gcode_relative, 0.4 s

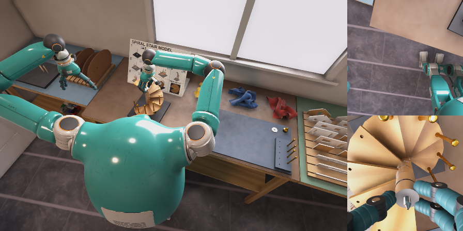R 443 35 210, 10 20 -98, -82 57 3, 19, tips 0 -18 145, 12 18 146, -12 17 146. L 322 331 326, 0 0 -100, 0 -100 0, 126, tips 0 75 145, 12 -74 147, -12 -74 147. Base. Camera -289 -164 992, 57 3 -82, 6 -100 0

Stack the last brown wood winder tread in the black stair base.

T1 G91 G1 X0.0 Y0.4 Z-1.5 A0.0 B0.0 C0.0 S3.9
T1 M100 (thumb) 0.0 -6.3 2.4
T1 M100 (index) 0.0 4.5 1.5
T1 M100 (middle) 0.0 4.4 1.4
